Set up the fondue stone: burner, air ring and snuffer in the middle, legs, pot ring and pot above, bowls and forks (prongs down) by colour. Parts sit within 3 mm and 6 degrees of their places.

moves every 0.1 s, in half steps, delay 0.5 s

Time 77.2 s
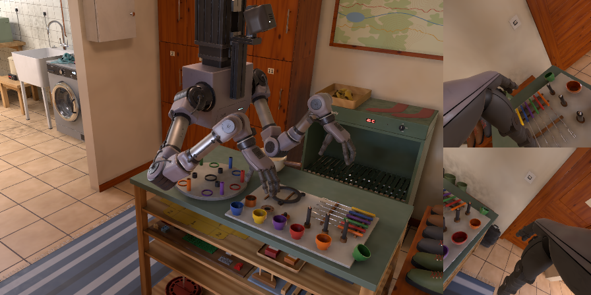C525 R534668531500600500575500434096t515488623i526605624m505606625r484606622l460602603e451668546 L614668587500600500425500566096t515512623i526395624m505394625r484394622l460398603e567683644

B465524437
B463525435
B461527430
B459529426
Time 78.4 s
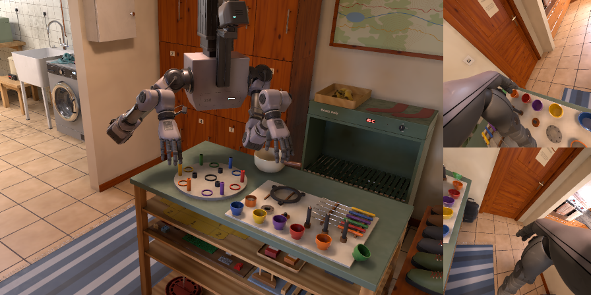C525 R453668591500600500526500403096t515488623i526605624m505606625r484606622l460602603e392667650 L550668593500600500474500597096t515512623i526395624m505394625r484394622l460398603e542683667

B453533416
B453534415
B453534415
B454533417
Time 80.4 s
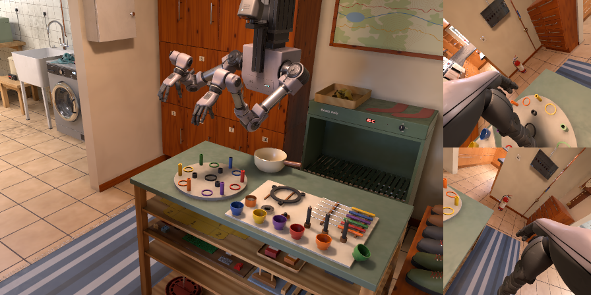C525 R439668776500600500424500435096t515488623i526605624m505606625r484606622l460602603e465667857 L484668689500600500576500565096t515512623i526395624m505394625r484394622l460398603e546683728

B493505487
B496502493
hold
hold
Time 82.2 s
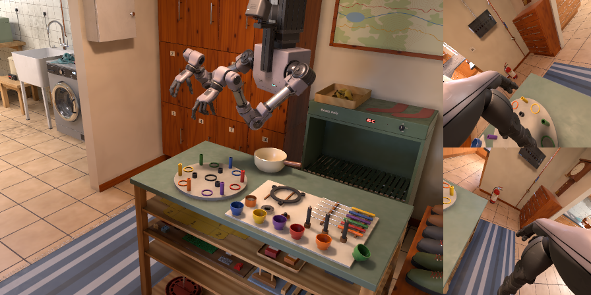C525 R450668794500600500417500444096t515488623i526605624m505606625r484606622l460602603e485668871 L484668702500600500583500556096t515512623i526395624m505394625r489459578l473462579e550683733

L497504485493502500500
L494508476487504499500
L494510466481504496500
L492512455477506494500
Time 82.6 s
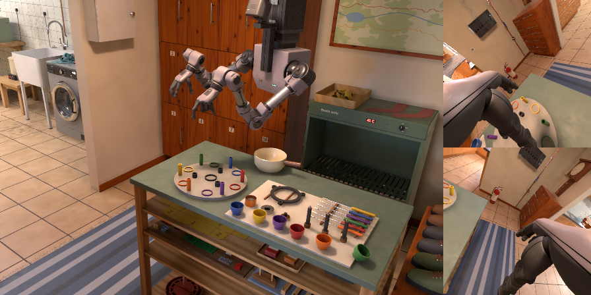C525 R450668794500600500417500444096t515488623i526605624m505606625r484606622l460602603e485668871 L484668702500600500583500556096t515512623i526395624m505394625r489460566l473462560e550683734

L492516443471508493500
L492516433463510491500
L496516424458510487500
L496514417453512483500
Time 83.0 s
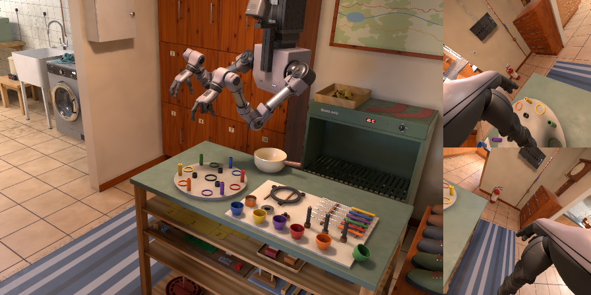C525 R450668794500600500417500444096t515488623i526605624m505606625r484606622l460602603e485668871 L483669697501600491584504554096t515512623i526395624m505394625r489460566l473462560e551684733

L499512407445514478500
L502510401439516473500
L503504395435516466500
L505500394430518459500
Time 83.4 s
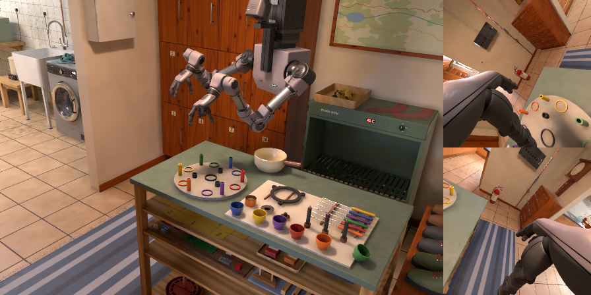C525 R450668794500600500417500444096t515488623i526605624m505606625r484606622l460602603e485668871 L482672682508593465588510546096t515512623i526395624m505394625r489460566l473462560e553686729

L507494397424518454500
L509488404420518447500
L505480413417518439500
L500478423416518433500
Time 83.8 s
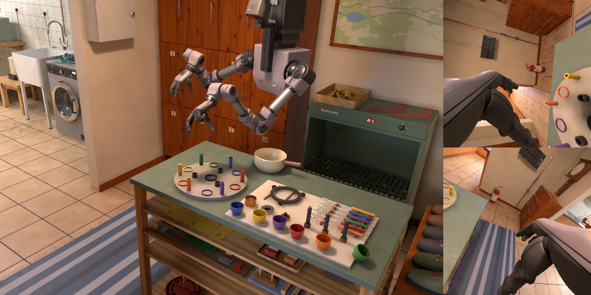C525 R450668794500600500417500444096t515488623i526605624m505606625r484606622l460602603e485668871 L482673659519567428595507532096t515512623i526395624m505394625r489460566l473462560e557688724

L495480434410518425500
L489482450407518420500
L484486468405516416500
L479494483405512414500
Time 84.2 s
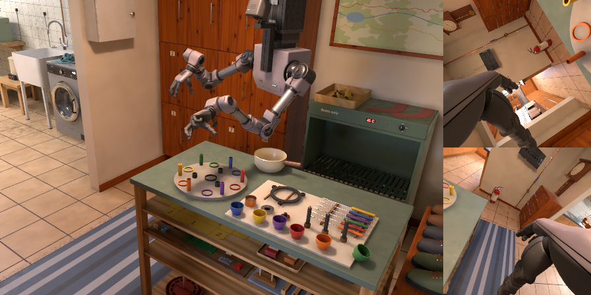C525 R450668794500600500417500444096t515488623i526605624m505606625r484606622l460602603e485668871 L484668637523509403596483521096t515512623i526395624m505394625r489460566l473462560e563691719

L477504494403510413500
L479512504405508416500
L482524512405504421500
L484536515403504425500
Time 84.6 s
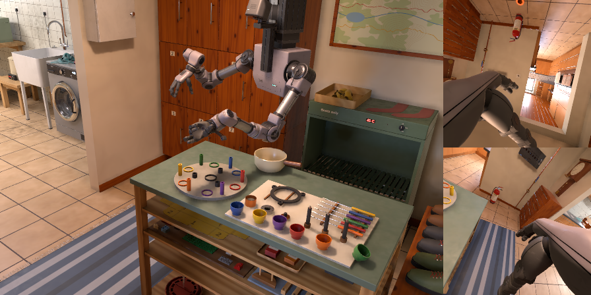C525 R450668794500600500417500444096t515488623i526605624m505606625r484606622l460602603e485668871 L481661626494439421578448535096t515512623i526395624m505394625r489460566l473462560e571693712

L488546518400506427500
L497552517399510432500
L504552517394516436500
L513540516388522442500
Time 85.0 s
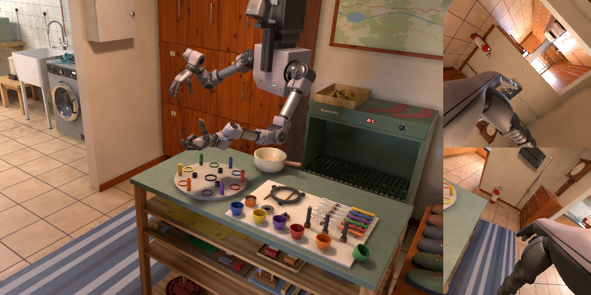C525 R450668794500600500417500444096t515488623i526605624m505606625r484606622l460602603e485668871 L474663629443421477544447572096t515512623i526395624m505394625r489460566l473462560e578694704

L522530512390528448500
L534520501398532454500
L546516489405534457500
L556514480412536460500
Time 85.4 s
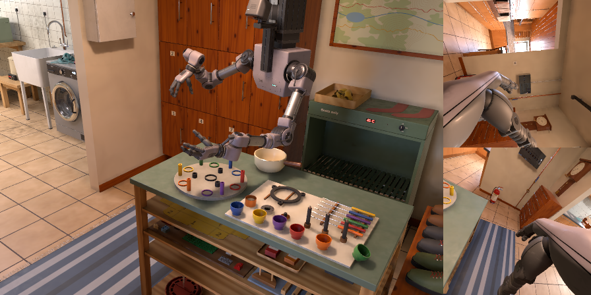C525 R450668794500600500417500444096t515488623i526605624m505606625r484606622l460602603e485668871 L472675635411465530534495594096t515512623i526395624m505394625r489460566l473462560e585692696

L566516473423536462500
L578516466428536463500
L588514459433534463500
L591510457441534464500
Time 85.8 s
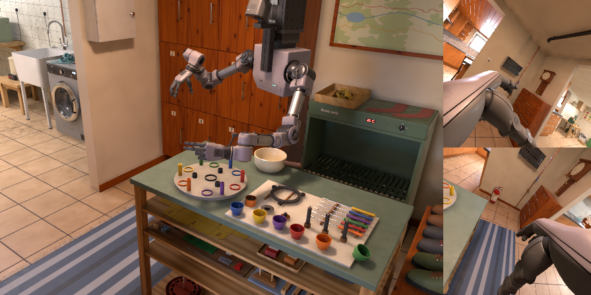C525 R450668794500600500417500444096t515488623i526605624m505606625r484606622l460602603e485668871 L479684636420532551560544566096t515512623i526395624m505394625r489460566l473462560e589685685

L590506458452532467500
L593500456458530468500
L589496461466526470500
L582492465471524471500
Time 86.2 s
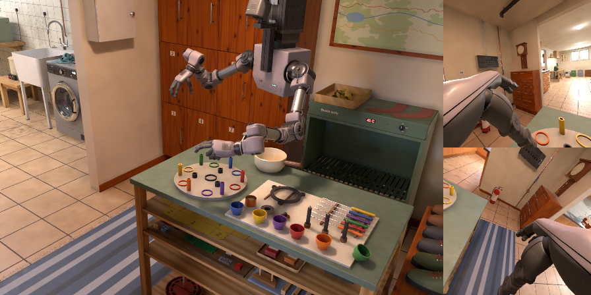C525 R450668794500600500417500444096t515488623i526605624m505606625r484606622l460602603e485668871 L497689628449577537586548519096t515512623i526395624m505394625r489460566l473462560e593676676

L574490471476522475500
L567488475481520479500
L556488480486516483500
L546488482488512486500
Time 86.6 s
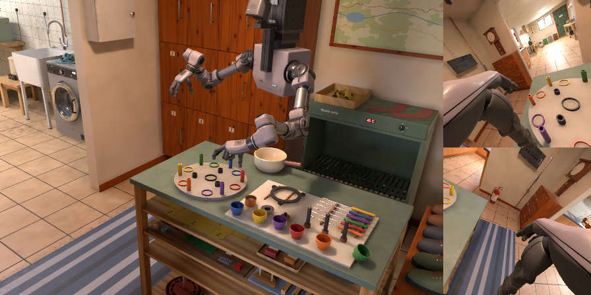C525 R450668794500600500417500444096t515488623i526605624m505606625r484606622l460602603e485668871 L518691618476596517595527487096t515512623i526395624m505394625r489460566l473462560e596669669

L536492489492510488500
L524494494495506492500
L512496497
L503498498499502498500
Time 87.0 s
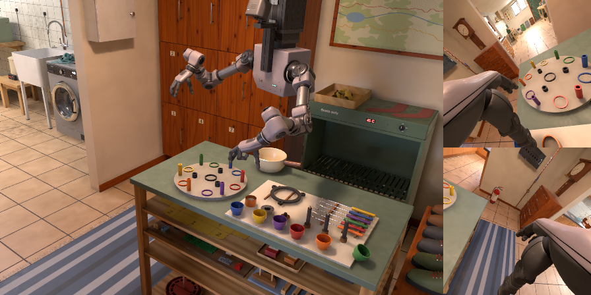C525 R450668794500600500417500444096t515488623i526605624m505606625r484606622l460602603e485668871 L534688612493600504595507470096t515512623i526395624m505394625r489460566l473462560e599664666

L500500500
hold
hold
L500522500t500498501i500502501m500502500
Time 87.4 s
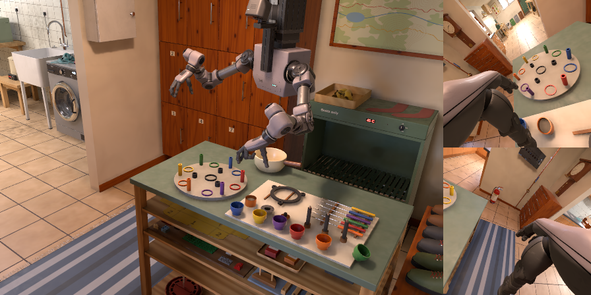C525 R450668794500600500417500444096t515488623i526605624m505606625r484606622l460602603e485668871 L540687610499600500594500465096t515512623i526395624m505394625r489460566l473462560e600663665

L500550500t500495501i499505501m500506500
L501578502t500492501i499508501m500509500
L500598500502498499500t500490501i499510500m500510500
L498608501t500489500i499510500m500511500
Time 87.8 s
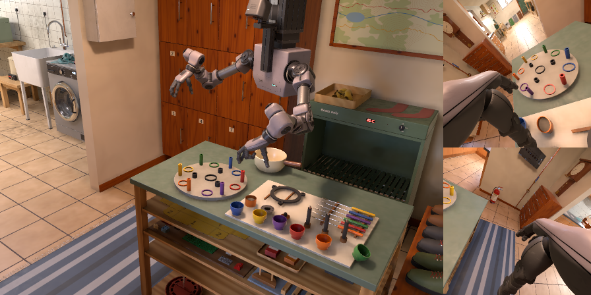C525 R450668794500600500417500444096t515488623i526605624m505606625r484606622l460602603e485668871 L540687610500600500594500465096t515512623i526395624m505394625r489460566l473462560e599662665

L500604500t500489500i499510500m500511500
L501586502t500490500i500504500m500510500
L501564502t500490500i500505500m500505500r500500499l500500499
L500538500t500499500i500500499m500501500r500500501l500501500
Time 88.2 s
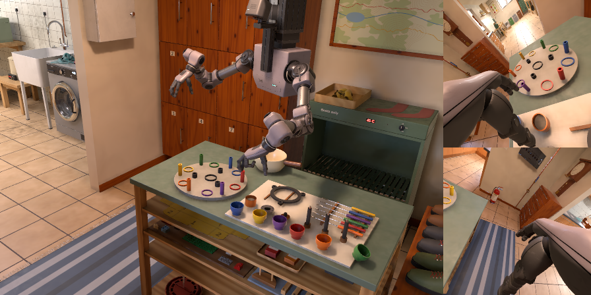C525 R450668794500600500417500444096t515488623i526605624m505606625r484606622l460602603e485668871 L540703610500600501594500465085t515504624i525404626m505403625r489460566l473462560e599667668

L499514498t500499500i500503500m500501500r500500501l500500501
Lt500491499i500504500m500506499r500500499l500499500
Lt501478497i499510500m500511498r500500497l500500498
Lt499500500i500501500m500501500r500499500l500500499
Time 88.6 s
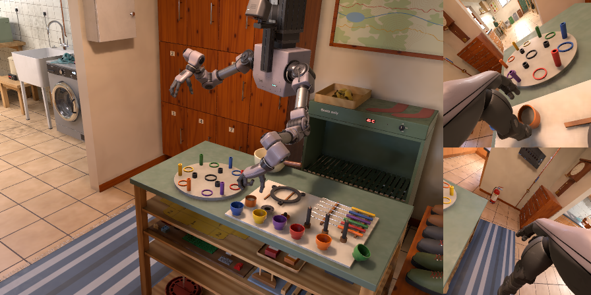C525 R450668794500600500417500444096t515488623i526605624m505606625r484606622l460602603e485668870 L540722610500600501594500465061t515490625i524413626m505415625r489460566l473462559e596671671

Lt500510501m500495501r500500501l500500501
Lm500494501
Lt500506500
L502502499
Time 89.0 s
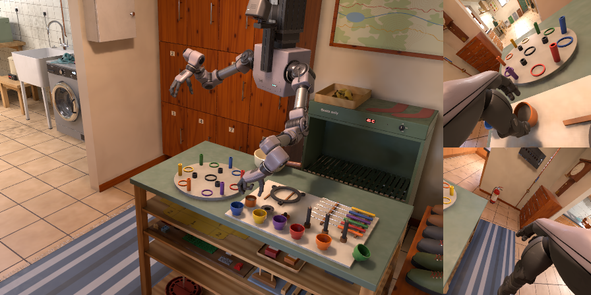C525 R450668794500600500417500444096t515488623i526605624m505606625r484606622l460602603e485668871 L540724610500600500594500465045t515480624i524419625m505421624r489460565l473462559e595671671

L499516496
L497530492498502501500t500497500i500502500m500502500
L497534495t500493500i500505500m500505500
L499530498t500490500i499508500m500508500
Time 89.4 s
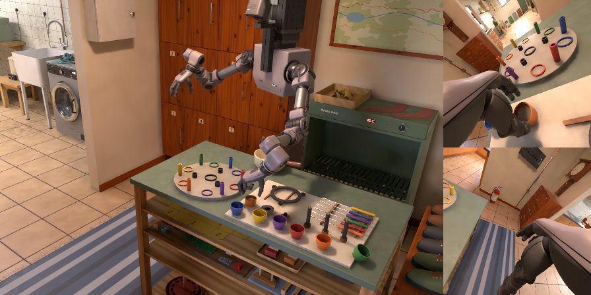C525 R450668794500600500417500444096t515488623i526605624m505606625r484606622l460602603e485668871 L540724610500600500594500465057t515489625i524417625m505417625r489460566l473462560e596671671

L500518500500500500500t500495500
Lt500501500i500505500m500505500
Lt500497500i500501500m500501500
Lt501489498i500503499m500503499r500500498l500500498
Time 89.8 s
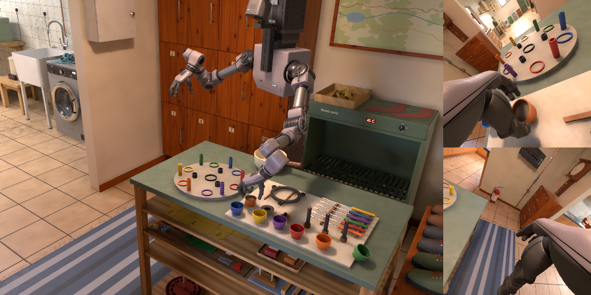C525 R450668794500600500417500444096t515488623i526605624m505606625r484606622l460602603e485668871 L540729609500600500594500465053t515487624i524419625m505419625r489460566l473462560e592669670

L500502500t501481497i500506499m500505498r500500497
Li499507499m500507498r500500497l500500497
Lt501482497i499509499m500509498r500500497
Lt501483497r500500497l500500498
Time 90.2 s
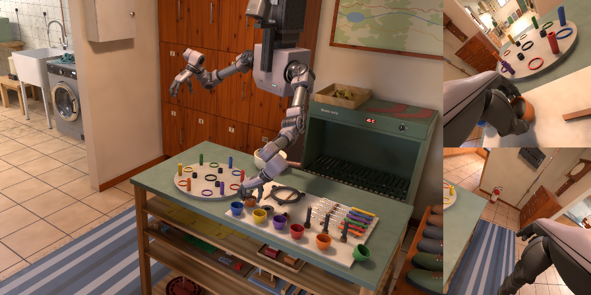C525 R450668794500600500417500444096t515488623i526605624m505606625r484606622l460602603e485668871 L540731609500600500594500465045t515485625i523424625m505424625r489460566l473462560e590668670

L498498501r500500497l500500498
L497478502r500499497l500500498
L491456508
L473444532501500502500r500499498l500499498
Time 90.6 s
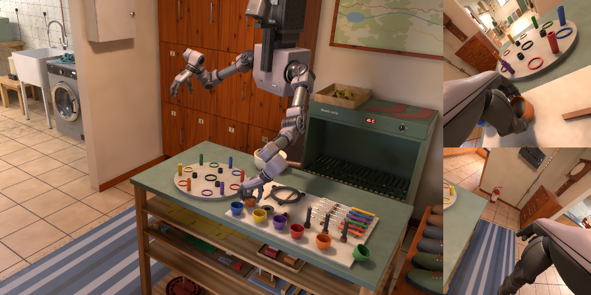C525 R450668794500600500417500444096t515488623i526605624m505606625r484606622l460602603e485668871 L540731609500600500594500465043t515482624i523424625m505424625r489460562l473462557e590668670

L450442559502500503500
L434460581505500504500r500499498l500499498
L421474595506500506500
L417490600
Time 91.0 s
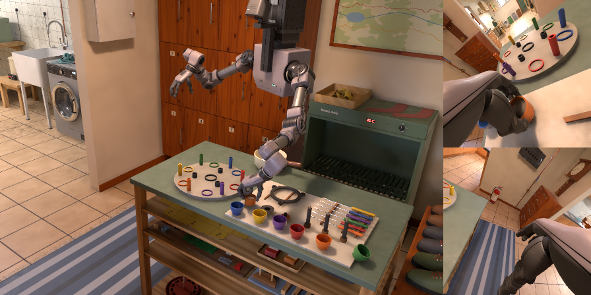C525 R450668794500600500417500444096t515488623i526605624m505606625r484606622l460602603e485668871 L539727610500600500594500465042t515482624i523424625m505424625r488459558l473462555e593670671

L416498598503500505500r500499499l500499499
L416500595504500507500
L418502597503500505500
L421508592503500505500
